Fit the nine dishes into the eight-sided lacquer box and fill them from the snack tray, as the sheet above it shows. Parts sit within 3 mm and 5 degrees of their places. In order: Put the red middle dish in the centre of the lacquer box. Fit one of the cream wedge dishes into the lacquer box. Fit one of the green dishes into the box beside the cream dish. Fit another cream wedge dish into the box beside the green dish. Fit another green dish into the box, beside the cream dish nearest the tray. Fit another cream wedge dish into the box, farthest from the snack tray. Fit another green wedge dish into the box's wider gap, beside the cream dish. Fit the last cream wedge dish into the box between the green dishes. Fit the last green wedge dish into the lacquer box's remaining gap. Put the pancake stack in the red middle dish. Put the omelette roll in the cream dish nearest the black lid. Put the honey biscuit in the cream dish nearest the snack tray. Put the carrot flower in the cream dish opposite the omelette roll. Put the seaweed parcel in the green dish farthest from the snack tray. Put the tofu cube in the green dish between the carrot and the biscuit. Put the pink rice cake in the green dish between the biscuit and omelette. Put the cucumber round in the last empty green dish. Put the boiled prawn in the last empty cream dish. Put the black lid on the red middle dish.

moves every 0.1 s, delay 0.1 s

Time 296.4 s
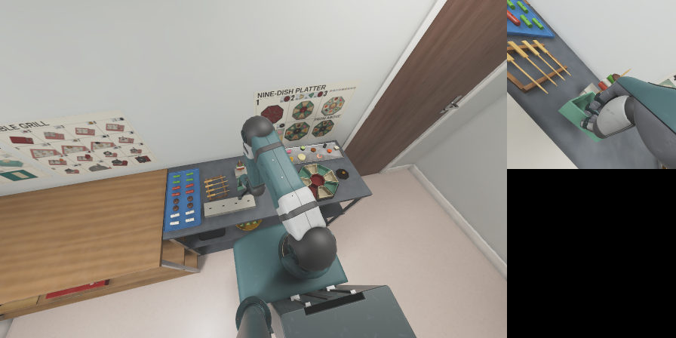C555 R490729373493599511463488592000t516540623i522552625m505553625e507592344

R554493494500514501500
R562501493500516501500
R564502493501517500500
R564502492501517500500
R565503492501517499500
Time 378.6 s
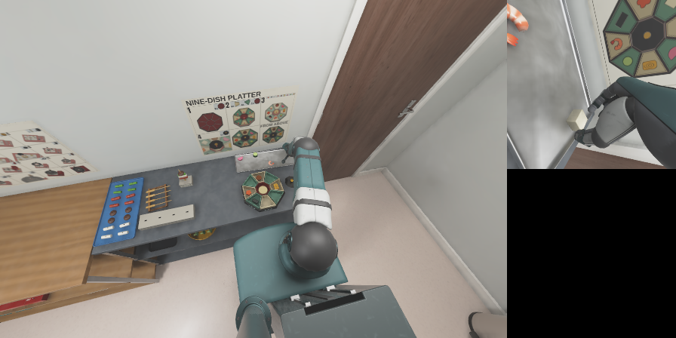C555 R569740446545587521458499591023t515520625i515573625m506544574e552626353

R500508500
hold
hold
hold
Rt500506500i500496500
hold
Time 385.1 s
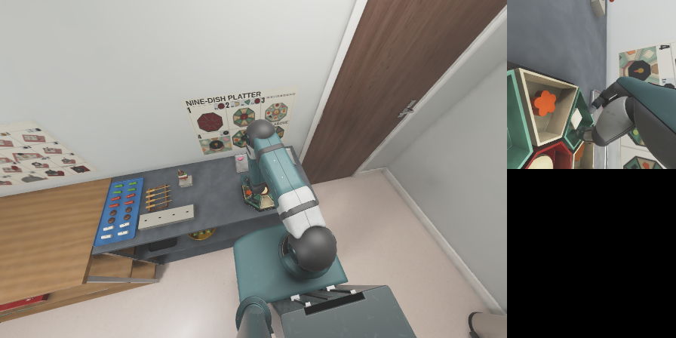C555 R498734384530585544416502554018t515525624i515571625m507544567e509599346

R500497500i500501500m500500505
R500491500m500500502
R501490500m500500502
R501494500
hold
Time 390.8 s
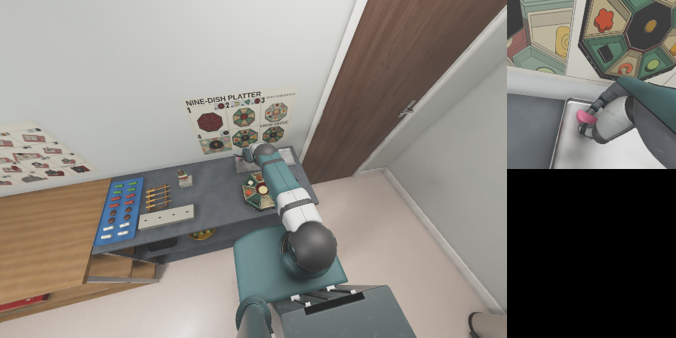C555 R480744437458590510523500597006t515532624i516562625m507544563e515630350

R501501499502506507500
hold
hold
hold
Rt500506498i501494498
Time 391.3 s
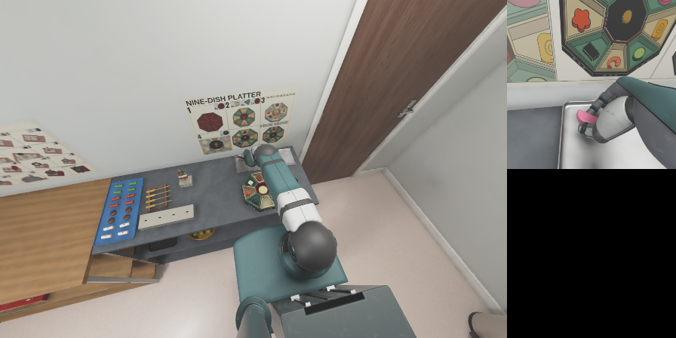C555 R480745436449584517533500595005t516533624i516562625m507545562e515631350

Rt500502500i500498500
Rt500499500i500501500
Rt500497500i500503500
Rt500495500i500505500
Rt500493500i500506500m500499505
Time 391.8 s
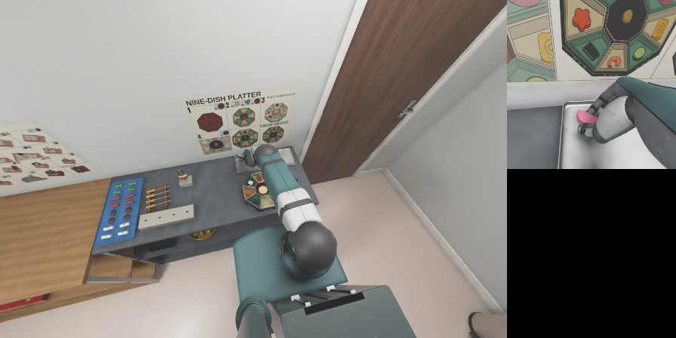C555 R480745436449584517533500595009t515530624i515564625m507545562e515631350

Rt500493500m500499506
Rt500496500m499500506
R500499500m499500506
R501497500m500500506
R501495500m500500502
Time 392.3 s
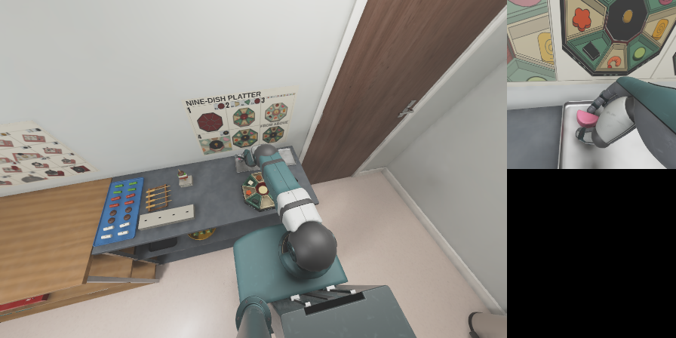C555 R480744436449584517532500595018t515524624i515570625m506544571e515630350

R500496500m500500502
hold
Rm500500502
R500499500
R500498500
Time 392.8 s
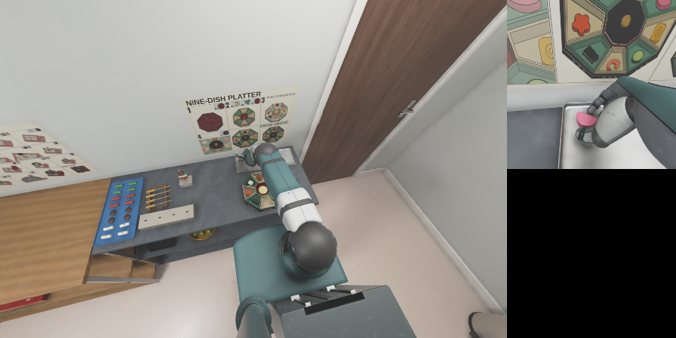C555 R480743436449584517533500595018t515523624i515570625m506543574e515629350

R500492500
R500487500
R500490500
R500496500
hold
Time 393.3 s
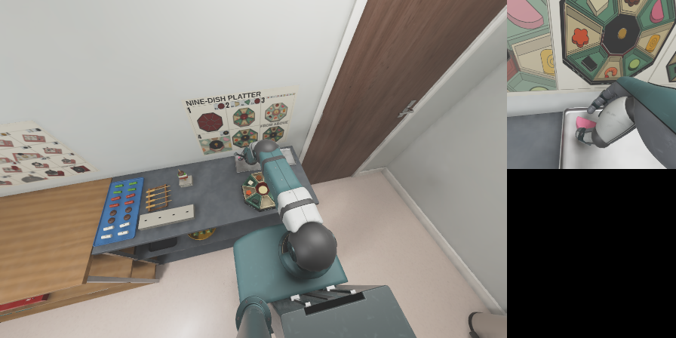C555 R480739436449584517533500595018t515523624i515570625m506544574e515625351

hold
R500500501499497496500t500499500i500501500
R499499501498493492500
R498499502498489488500
R498500502497487486500
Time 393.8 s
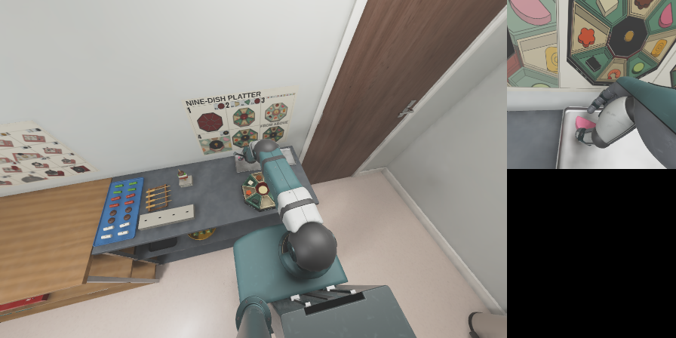C555 R480739437457589511524499597019t515523624i516571625m506544574e515624351

R498503502497488487500
R499506501498490491500
R500508500499495495500
R500507500
R500504500
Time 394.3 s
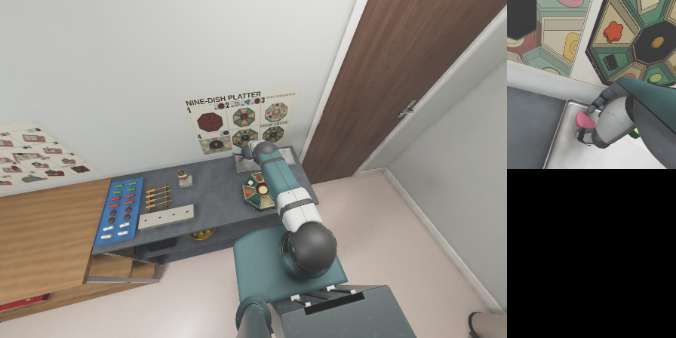C555 R480742437469595503510500599020t515523624i516571625m506544574e515627350

R500502500500500500500
hold
hold
Rt500504500i500495500
hold
Ri500495500
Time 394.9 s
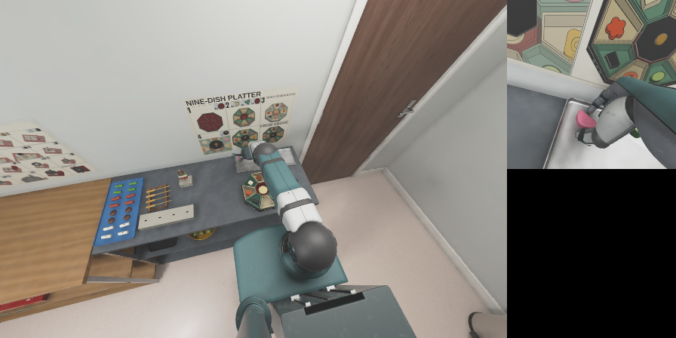C555 R480743437469595503510500599017t515524624i516569625m506544574e515629350

Rt500503501i500495500
Ri500495500
Rt500504500i500495500
Rt500502499i500497499
Rt500504499i500496499m500500498
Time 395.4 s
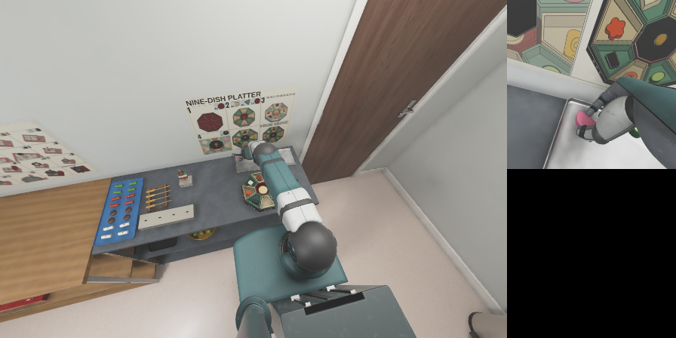C555 R480743437469595503510500599011t515527625i515563626m506544574e515629350

R500496500t500506499i500495499m500500497
R500489500m500500497
R500481500i501495499m500500497
R501474499
R509473492500501500500m500500497
R522477480500503500500
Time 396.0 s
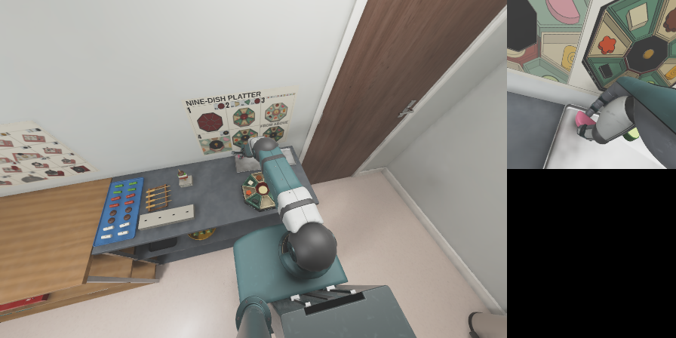C555 R480736437468595503510500599009t515529625i515562626m506544570e514621351

R535484468499505500500m500500498
R544492460499506500500
R547499457499507500500
R548501457499507500500
R547501457500507500500
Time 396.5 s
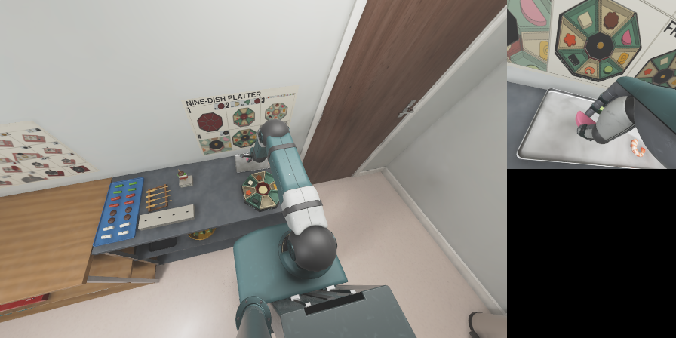C555 R500729419468595506520500598009t515529625i516562626m507544568e523599351

R548501457500507499500
R547501457499507499500
R545501459499507498500
R539503466500506498500
R529508475500505499500
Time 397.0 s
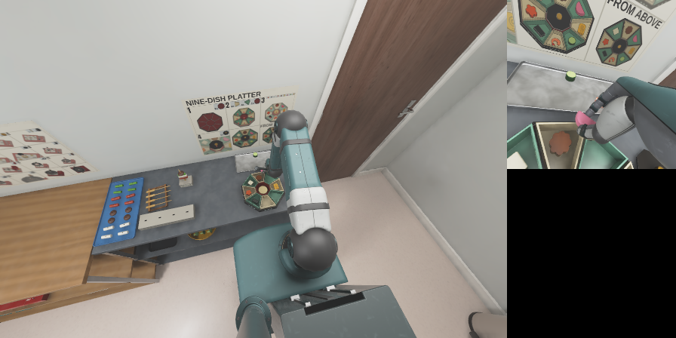C555 R524729397471595510532499595009t515529625i516562626m507544568e535593351

R517509485499503499500
R508505493
hold
R501500500
hold
